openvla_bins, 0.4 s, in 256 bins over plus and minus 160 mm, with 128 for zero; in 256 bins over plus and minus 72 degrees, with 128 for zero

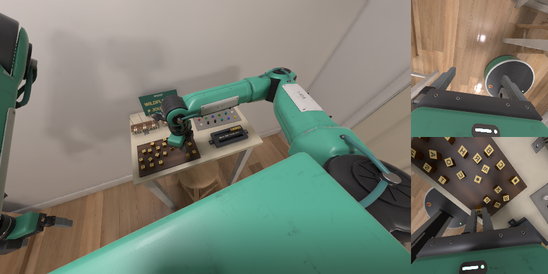R -91 44 578, 0 59 81, 27 -78 57, 13. L -503 303 432, 0 60 80, 91 -33 25, 110. Base. Head -24 53. Camera 561, 0 -60 -80

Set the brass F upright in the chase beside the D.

174 103 142 129 171 187 0 128 128 128 128 128 128 255 128 128 128 128 128
